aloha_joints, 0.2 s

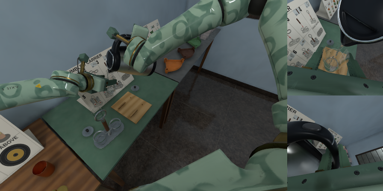R joints 121 29 -127 117 56 -104 -99, 586 -188 1249, 95 -25 -20, 9 -36 93, 17. L joints 91 24 -106 96 48 -33 -114, 565 -42 1093, 56 -61 -56, -74 -67 0, 57. Torso joints 430. Base. Camera 112 -30 1464, 61 -25 -75, -38 -92 0
[1.594, 0.412, -1.843, 1.668, 0.840, -0.578, -1.996, 0.52, 2.114, 0.514, -2.213, 2.049, 0.984, -1.811, -1.732, 0.16, 0.430, 0.000, 0.000, 0.000]

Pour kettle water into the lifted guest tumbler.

[1.593, 0.416, -1.840, 1.675, 0.835, -0.582, -1.992, 0.49, 2.118, 0.514, -2.210, 2.053, 0.987, -1.821, -1.729, 0.00, 0.430, 0.000, 0.000, 0.000]
